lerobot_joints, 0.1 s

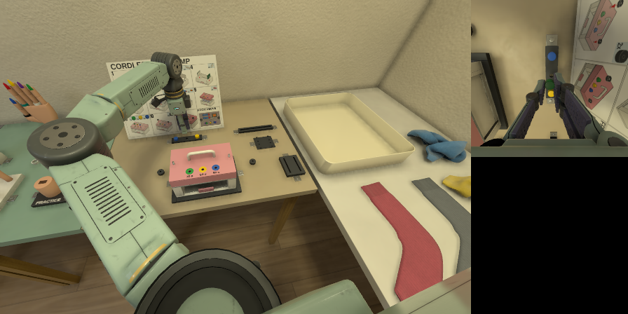R joints -36 101 93 72 78 90 -118, 846 -8 70, 1 0 -100, 99 -14 1, 15. Torso joints 619. Base. Camera 231 -25 546, 63 -21 -75, -31 -95 0
{"j1.pos": -35.6, "j2.pos": 101.4, "j3.pos": 93.3, "j4.pos": 72.1, "j5.pos": 78.3, "j6.pos": 90.1, "j7.pos": -118.2, "grip.pos": 13, "t1.pos": 618.7, "forward.pos": 0.0, "left.pos": 0.0, "turn_left.pos": 0.0}

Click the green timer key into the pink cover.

{"j1.pos": -39.2, "j2.pos": 105.9, "j3.pos": 89.8, "j4.pos": 77.4, "j5.pos": 74.5, "j6.pos": 93.6, "j7.pos": -120.7, "grip.pos": 0, "t1.pos": 618.7, "forward.pos": -0.1, "left.pos": 0.1, "turn_left.pos": 0.0}
